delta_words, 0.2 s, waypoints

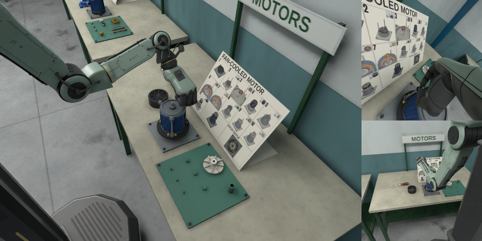R 15 692 760, 0 100 1, 65 0 -76, 0, tips 21 43 129, 25 66 131, 8 52 83, -13 50 74. Base. Camera 835, 0 72 69, 100 0 0

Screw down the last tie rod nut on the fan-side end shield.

R down 1 away 3 cw 38 tipleft 1t502510496i501491496m500501496r500501497 B499500500
